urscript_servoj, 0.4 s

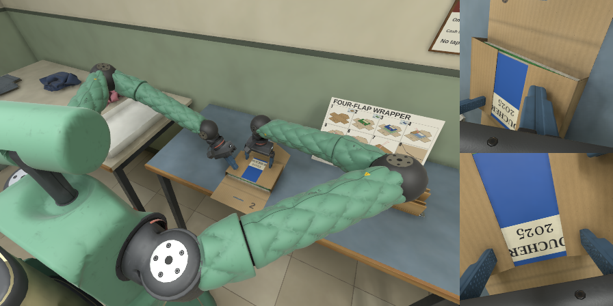R joints 104 48 -113 117 -88 74 -111, 687 -201 42, 0 0 -100, 6 100 0, 108. L joints 101 29 -113 120 94 -32 83, 600 -120 54, -3 -61 -79, 4 79 -61, 0. Torso joints 564. Base. Camera -29 -444 830, 63 35 -70, 45 -89 -4
servoj([1.8104, 0.8453, -1.9782, 2.0352, -1.5384, 1.2941, -1.9298]) # right
rq_move(4) # right
servoj([1.7688, 0.5091, -1.9729, 2.0985, 1.6379, -0.5670, 1.4537]) # left
rq_move(255) # left
set_torso([0.564])
set_base([0.000, 0.000, 0.0000])

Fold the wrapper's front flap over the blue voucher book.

servoj([1.8036, 0.8435, -1.9817, 2.0310, -1.5438, 1.2879, -1.9307]) # right
servoj([1.9088, 0.3945, -2.0117, 2.1943, 1.5885, -0.6992, 1.6985]) # left
set_torso([0.563])
set_base([0.000, 0.000, -0.0001])
